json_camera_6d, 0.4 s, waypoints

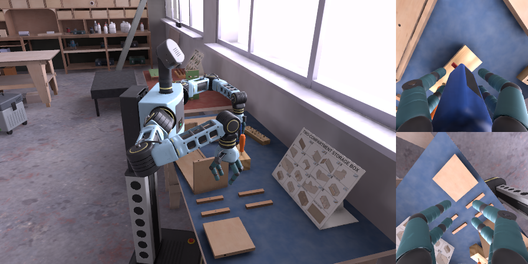R 104 167 1076, 1 90 43, -88 -19 43, 36, tips 19 -26 130, 19 26 131, -19 25 131, -19 -26 131. L 223 15 1660, 0 90 43, 55 -36 75, 55, tips 18 36 131, 19 -36 131, -19 -36 131, -19 36 131. Base. Camera 1735, -1 -90 -43
{"right": {"position": [0.104, 0.167, 1.076], "rotation": [-0.467, 0.385, -0.796, -0.884, -0.194, 0.425], "gripper": 0.036, "thumb": [0.019, -0.026, 0.130], "index": [0.019, 0.026, 0.131], "middle": [-0.019, 0.025, 0.131], "ring": [-0.019, -0.026, 0.131]}, "left": {"position": [0.223, 0.015, 1.660], "rotation": [-0.833, -0.232, 0.502, 0.553, -0.357, 0.753], "gripper": 0.055, "thumb": [0.018, 0.036, 0.131], "index": [0.019, -0.036, 0.131], "middle": [-0.019, -0.036, 0.131], "ring": [-0.019, 0.036, 0.131]}, "base": [0.000, 0.000, 0.000]}

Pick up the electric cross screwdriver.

{"right": {"position": [0.104, 0.167, 1.076], "rotation": [-0.467, 0.385, -0.796, -0.884, -0.194, 0.425], "gripper": 0.036, "thumb": [0.019, -0.027, 0.130], "index": [0.019, 0.026, 0.131], "middle": [-0.019, 0.026, 0.131], "ring": [-0.019, -0.026, 0.131]}, "left": {"position": [0.222, 0.019, 1.662], "rotation": [-0.833, -0.229, 0.503, 0.553, -0.358, 0.752], "gripper": 0.056, "thumb": [0.018, 0.036, 0.131], "index": [0.019, -0.036, 0.131], "middle": [-0.019, -0.036, 0.131], "ring": [-0.019, 0.036, 0.131]}, "base": [0.000, 0.000, 0.000]}
